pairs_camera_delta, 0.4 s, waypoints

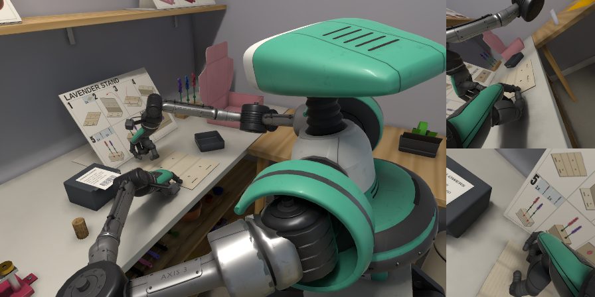R -271 44 1019, 21 91 36, -84 -2 54, 28, tips 16 17 107, 16 78 108, 6 43 74, -10 41 66, -21 39 60. L -167 151 891, 8 72 69, -25 68 -69, 0, tips 32 -78 94, 27 -113 121, 6 -40 64, -10 -37 59, -22 -37 55. Base. Camera 556, -2 -87 -49

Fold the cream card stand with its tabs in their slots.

R: position x=+0 y=-1 z=+0 thumb thumb_x=+0 thumb_y=+0 thumb_z=+0 index index_x=+0 index_y=+0 index_z=+0 middle middle_x=+0 middle_y=+0 middle_z=+0 ring ring_x=+0 ring_y=+0 ring_z=+0 little little_x=+0 little_y=+0 little_z=+0 | L: position x=+16 y=-4 z=-15 rotation rx=-2.7 ry=+0.2 rz=+1.0 thumb thumb_x=+0 thumb_y=+0 thumb_z=+0 index index_x=+3 index_y=+4 index_z=-3 middle middle_x=+0 middle_y=+0 middle_z=+0 ring ring_x=+0 ring_y=+0 ring_z=+0 little little_x=+0 little_y=+0 little_z=+1 | base forward=+0 left=+0 turn_left=+0.0
